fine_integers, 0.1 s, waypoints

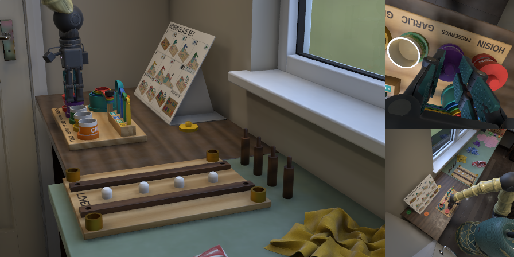R 586 -132 90, 0 0 -100, 16 99 0, 26. Base. Camera 89 -1734 497, 47 83 -30, 87 -50 0
58606,-13152,9021,2526,31283,74,2579,0,0,0

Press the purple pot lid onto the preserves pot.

58908,-12756,11067,2517,31325,114,2580,5,3,-5
